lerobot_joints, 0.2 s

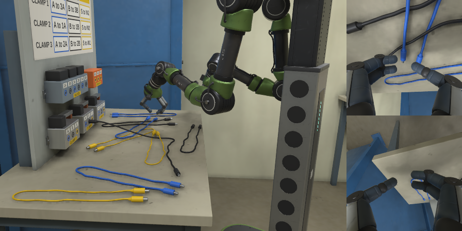R joints -17 -16 132 -39 -91 -94, 432 -185 81, 36 13 -92, -34 94 0, 26, tips 0 -22 129, 12 21 131, -12 21 131. L joints -19 6 105 -15 -72 -141, 552 61 42, 6 -19 -98, 96 28 0, 26, tips 0 22 129, 12 -21 130, -12 -21 131. Torso joints 650. Base. Camera -321 1254 405, 52 -82 -25, -84 -54 1
{"right_j1.pos": -16.6, "right_j2.pos": -16.2, "right_j3.pos": 132.2, "right_j4.pos": -38.6, "right_j5.pos": -90.7, "right_j6.pos": -94.3, "right_grip.pos": 20, "right_thumb_x.pos": 0.0, "right_thumb_y.pos": -22.2, "right_thumb_z.pos": 129.2, "right_index_x.pos": 11.5, "right_index_y.pos": 20.7, "right_index_z.pos": 130.6, "right_middle_x.pos": -11.5, "right_middle_y.pos": 20.7, "right_middle_z.pos": 130.6, "left_j1.pos": -19.3, "left_j2.pos": 6.5, "left_j3.pos": 104.5, "left_j4.pos": -15.0, "left_j5.pos": -72.2, "left_j6.pos": -140.9, "left_grip.pos": 21, "left_thumb_x.pos": 0.0, "left_thumb_y.pos": 22.2, "left_thumb_z.pos": 129.4, "left_index_x.pos": 11.5, "left_index_y.pos": -20.8, "left_index_z.pos": 130.2, "left_middle_x.pos": -11.5, "left_middle_y.pos": -21.0, "left_middle_z.pos": 130.6, "t1.pos": 650.3, "forward.pos": 0.0, "left.pos": 0.0, "turn_left.pos": 0.0}

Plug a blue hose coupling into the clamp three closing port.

{"right_j1.pos": -16.6, "right_j2.pos": -16.2, "right_j3.pos": 132.2, "right_j4.pos": -38.6, "right_j5.pos": -90.6, "right_j6.pos": -94.3, "right_grip.pos": 21, "right_thumb_x.pos": 0.0, "right_thumb_y.pos": -22.4, "right_thumb_z.pos": 129.3, "right_index_x.pos": 11.5, "right_index_y.pos": 21.4, "right_index_z.pos": 130.7, "right_middle_x.pos": -11.5, "right_middle_y.pos": 21.4, "right_middle_z.pos": 130.7, "left_j1.pos": -19.7, "left_j2.pos": 6.2, "left_j3.pos": 103.2, "left_j4.pos": -15.5, "left_j5.pos": -70.6, "left_j6.pos": -140.0, "left_grip.pos": 21, "left_thumb_x.pos": 0.0, "left_thumb_y.pos": 22.5, "left_thumb_z.pos": 129.6, "left_index_x.pos": 11.5, "left_index_y.pos": -20.7, "left_index_z.pos": 130.3, "left_middle_x.pos": -11.5, "left_middle_y.pos": -21.3, "left_middle_z.pos": 130.7, "t1.pos": 650.3, "forward.pos": 0.0, "left.pos": 0.0, "turn_left.pos": 0.0}
